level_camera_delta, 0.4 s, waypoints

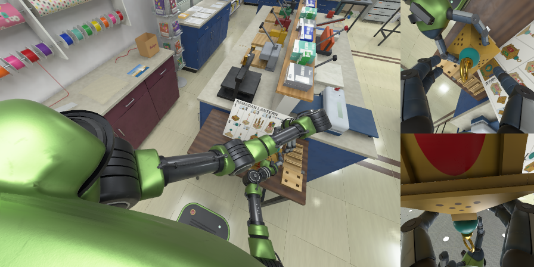R 412 727 355, 43 17 89, -90 0 43, 75, tips 0 -47 145, 12 47 146, -12 42 146. L 423 639 360, 0 99 -15, -20 15 97, 93, tips 0 57 145, 12 -54 147, -12 -53 147. Base. Camera 934, 0 83 55, 100 0 0

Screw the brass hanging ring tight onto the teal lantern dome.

R500501500500500500498t500502500i500498500m500501500 L510489464515500500505t500502500i500498500m500496500 B500500500
